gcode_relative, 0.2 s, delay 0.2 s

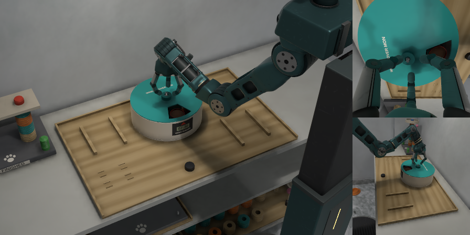R 583 43 159, 2 0 -100, -73 69 -2, 45, tips 0 -29 152, 26 15 152, -28 16 152. Base. Camera -566 960 1333, 57 -48 -67, -64 -77 0

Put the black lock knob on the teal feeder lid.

G91 G1 X-50.0 Y21.2 Z-5.3 A0.0 B0.4 C0.5 S46.8
M100 (thumb) 0.0 -1.5 -0.2
